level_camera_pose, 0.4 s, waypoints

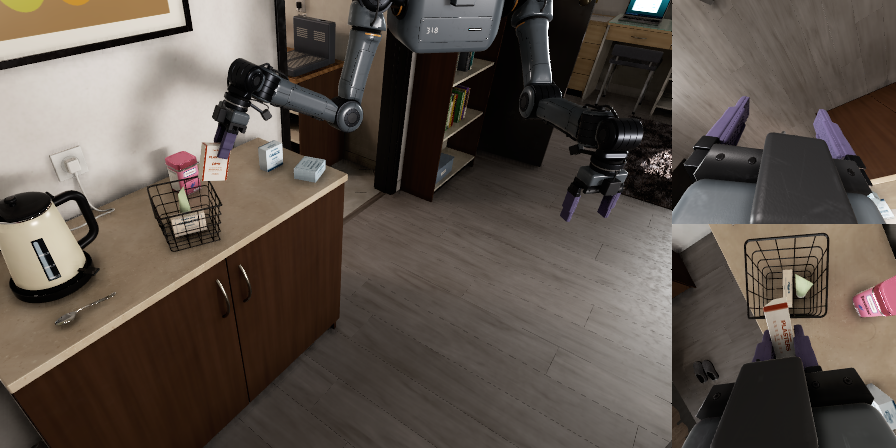R -298 544 1065, -37 89 -27, -58 1 82, 29. L 627 604 892, 0 100 0, -98 0 -19, 94. Base. Camera 776, 1 59 81, 100 -2 0
R426636516463589473442501582029 L657651473500600500402500481094 B500500500

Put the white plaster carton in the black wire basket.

R409637497468592479455504589019
